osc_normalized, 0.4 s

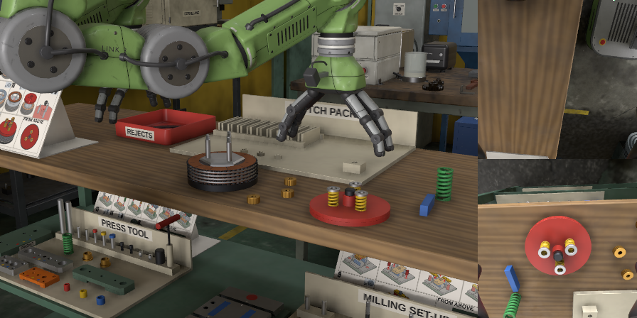R 451 -385 1045, 0 0 -100, 1 100 0, 126, tips 18 -89 137, 18 89 137, -18 89 137, -18 -89 137. L 464 81 1046, 0 0 -100, -100 -9 0, 126, tips 18 91 135, 18 -91 136, -18 -90 136, -18 91 136. Base. Camera -440 -808 1302, 79 55 -28, 56 -83 -2

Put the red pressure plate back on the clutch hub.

[0.000, 0.003, 0.001, 0.000, 0.000, 0.000, -1.00, 0.000, 0.000, 0.000, 0.000, 0.000, 0.000, 0.000, 0.000, 0.000, 0.000, 0.000, 0.000, 0.000, 0.003, 0.000, 0.000, 0.000, 0.000, -0.99, 0.000, 0.000, 0.000, 0.000, 0.000, 0.000, 0.000, 0.000, 0.000, 0.000, 0.000, 0.000, -0.006, -0.020, 0.021]
